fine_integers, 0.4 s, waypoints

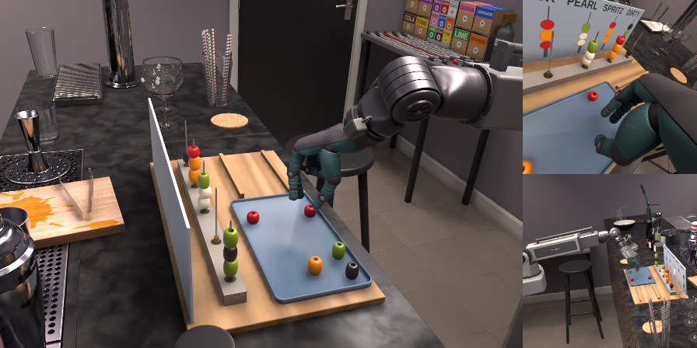R 659 -275 89, 19 4 -98, 21 -98 0, 25, tips 15 27 122, 24 68 123, 6 68 123, -9 32 78, -18 32 70. Base. Camera 1088 220 471, -50 -73 -47, -84 55 4
65858,-27456,8854,-30887,-3254,-2954,2518,1450,2743,12182,2363,6753,12286,640,6768,12302,-904,3177,7811,-1842,3234,6995,0,0,0

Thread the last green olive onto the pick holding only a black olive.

64967,-20040,7151,-31231,-1327,-2350,2535,1466,2670,12180,2361,6759,12285,637,6794,12301,-886,3105,7668,-1787,3285,7042,-6,-9,0
